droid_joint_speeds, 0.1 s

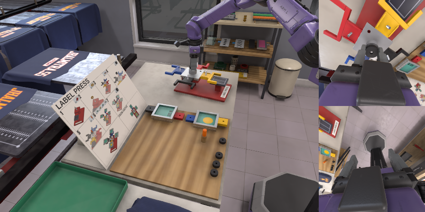R joints 128 20 89 102 89 115 -135, 359 11 389, 0 0 -100, 0 -100 0, 94. L joints 121 1 -29 74 47 -63 -131, 575 420 127, 0 0 -100, -92 39 0, 36. Torso joints 768. Base. Camera -416 963 693, 76 -27 -59, -35 -93 -4

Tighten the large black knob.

[0.00, 0.00, 0.00, 0.00, 0.00, 0.00, 0.00, 0.00, 0.00, 0.00, 0.00, 0.00, 0.00, 0.00, 0.00, 1.00, 0.000, 0.000, 0.000, 0.00]
